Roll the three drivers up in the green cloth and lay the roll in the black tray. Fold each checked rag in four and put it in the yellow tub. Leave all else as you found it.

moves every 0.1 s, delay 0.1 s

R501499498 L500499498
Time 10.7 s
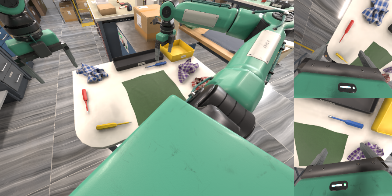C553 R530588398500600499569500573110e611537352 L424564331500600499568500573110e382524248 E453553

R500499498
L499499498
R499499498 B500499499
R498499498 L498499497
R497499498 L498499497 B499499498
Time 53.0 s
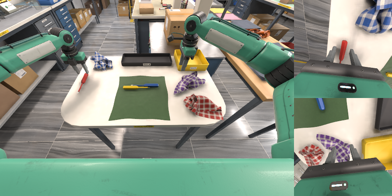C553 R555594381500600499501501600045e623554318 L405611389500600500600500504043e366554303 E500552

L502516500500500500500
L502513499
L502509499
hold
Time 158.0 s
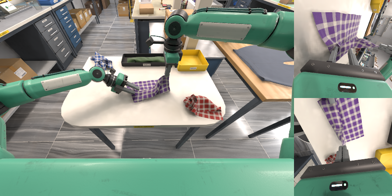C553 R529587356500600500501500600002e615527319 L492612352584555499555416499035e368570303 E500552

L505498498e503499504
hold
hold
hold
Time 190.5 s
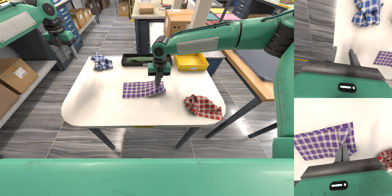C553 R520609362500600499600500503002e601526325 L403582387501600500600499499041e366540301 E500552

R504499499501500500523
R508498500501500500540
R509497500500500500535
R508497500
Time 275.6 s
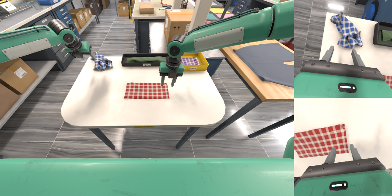C553 R533607358496600500600504499047e609512316 L417592403500587550600500499060e364540298 E500552

R500502499 L500499499
R500506500
R500511500
R500515500500500501497
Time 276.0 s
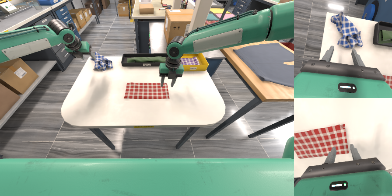C553 R533609358496600500600504500047e608513317 L416592403500587550600500499060e364540298 E500552

R500517500e501517507
R500517499e505522507
R500514500e504519506
R500511500e500512505
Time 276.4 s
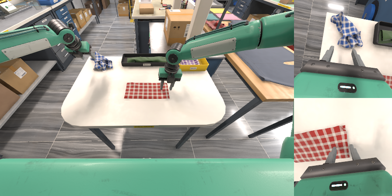C553 R532616359495600500600505500044e609520319 L416592403500587550600500499060e363540298 E500552

R501508499e499506503
R501506499
R501504499
R500503499
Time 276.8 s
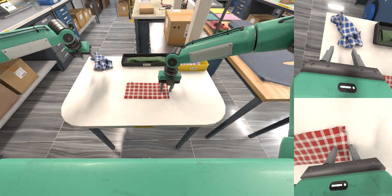C553 R532619359496600500600504500044e609522320 L416592403500587550600500499060e363540298 E500552

R500503499
R500504499500500501500
hold
R500504499500500501495
hold
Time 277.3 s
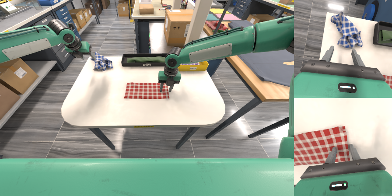C553 R533619359496600500600504499042e609522321 L416592403500587550600500499060e364540298 E500552

R497504499500500502493
R496504499
R495504499500500502495
R494504499
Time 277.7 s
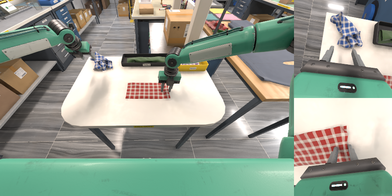C553 R532619359496600500600504499031e608522321 L416592403500587550600500499060e363540298 E500552

R494504499499500501495
R494504499
R496504499500500501496
R497504498
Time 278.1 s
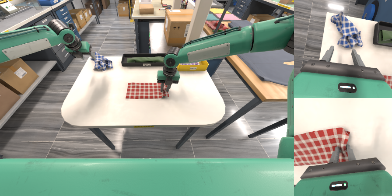C553 R530619359495600500600505499022e608522321 L417592403500587550600500499060e364540298 E500552

R498504498500500501496
hold
R499504498500500500496
R498504498
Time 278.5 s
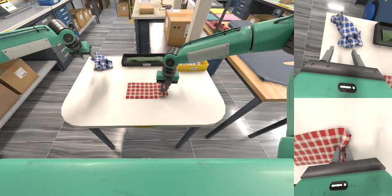C553 R529619359494600500600506499014e607522321 L416592403500587550600500499060e364540298 E500552

R498504498499500499493
R497504498499500500493
R496504499
R497504499
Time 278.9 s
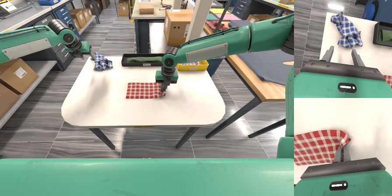C553 R528619359495600500600505499006e606523322 L416592403500587550600500499060e364540298 E500552

hold
R499504498500500500490
hold
hold
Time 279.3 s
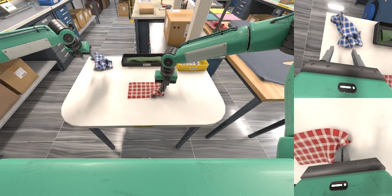C553 R527619359495600500600505499004e606523322 L416592403500587550600500499060e364540298 E500552

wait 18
R500501498
R500497498500499499500
R499491498
R498484498500500499500e494490499
R498480499500500498500
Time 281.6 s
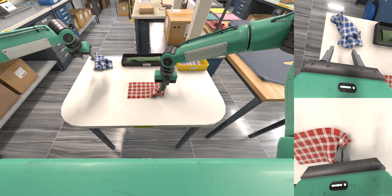C553 R527617359496600500600504499003e605520321 L416592403500587550600500499060e364539298 E500552

R498479499500500497500
R498481499
R497482499500500497500
R495484499500500496500
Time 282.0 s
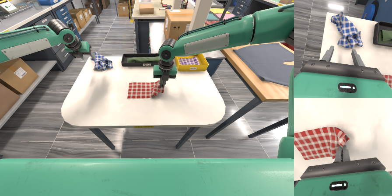C553 R526609359499600500600501499003e603515320 L416592403500587550600500499060e364540298 E500552

R491486499500500494500
R487487500500500492500
R483487500500500491500
R483488500500500491500e465490505
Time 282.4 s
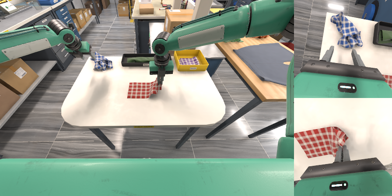C553 R521603359509600500600491499003e593511322 L416592403500587550600500499060e363540298 E500552

R484490499500500491500e466491504
R488492499500500493500e473495503
R492494499501500496500
R497497499500500498500
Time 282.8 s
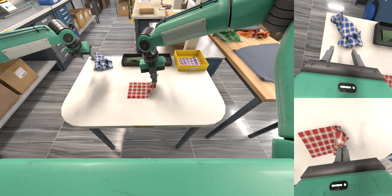C553 R515599359520598499598480499003e582508323 L417592403500587550600500499060e364540298 E500552

hold
hold
R501499499
R500499499
R497500499501500498500
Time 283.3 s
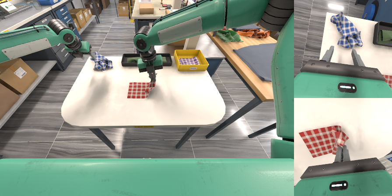C553 R514599359521598499598479499003e581508323 L417592403500587550600500499060e364540298 E500552

R494500499500500496500
R489501499500500493500
R483502499500500491500
R480502499500499489500
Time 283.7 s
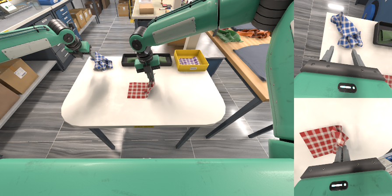C553 R510599359528596499596472499003e571509325 L417592403500587550600500499060e364540298 E500552

R479502500501499488500
R480503499501500489500e456507500
R481504499500500491500e459509499
R483505499500500492500e466513500
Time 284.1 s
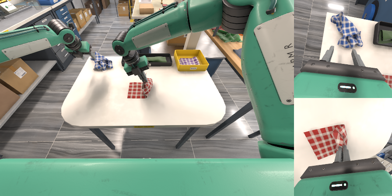C553 R501601359543590500590457499003e553511325 L417592403500587550600500499060e364540298 E500552

R485507499500500493500e474521504
R485509499501500494500e478525506
R485512499500500494500
R486513499500500494500
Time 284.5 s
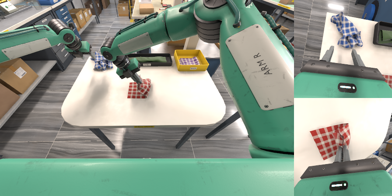C553 R492605359553585499585447499004e543520326 L417592403500587550600500499060e364540298 E500552

R486514499501499494500e476526501
R488513499501499495500e482529503
R490512499500500496500
R493508499
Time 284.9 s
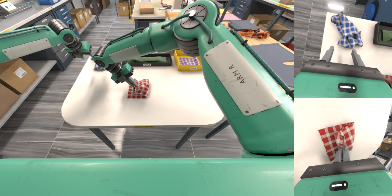C553 R487610359559581500581441500004e535530327 L417592403500587550600500499060e364539298 E500552

R496505499500500498500
R499501499
hold
hold
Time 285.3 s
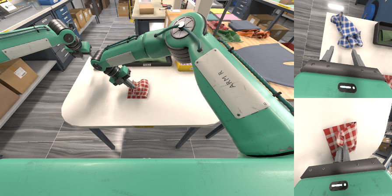C553 R485613359560580499580440499004e532532327 L417592403500587550600500499060e364540298 E500552

R502500499
R503500498
R503500498
R503500498500500500510
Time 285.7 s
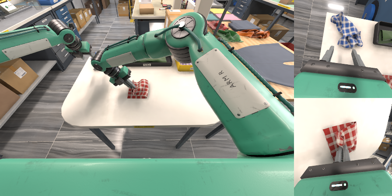C553 R486613359560580499580440500006e533531327 L417592403500587550600500499060e364540298 E500552

R502500498500500500506
R501499498500500500505
hold
hold
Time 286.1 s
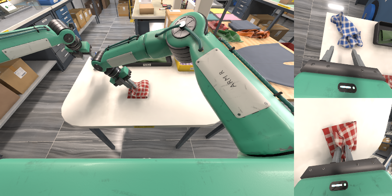C553 R486613359560580499580440500019e533531327 L417592403500587550600500499060e364540298 E500552

hold
R501498499500500500510
hold
R500498499
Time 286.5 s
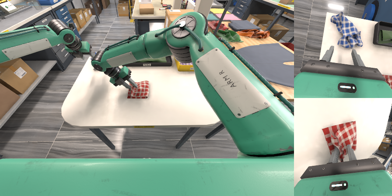C553 R486613359560580499580440500029e533531327 L417592403500587550600500499060e364540298 E500552

R498497499
R496496499
R493495499
R491493499
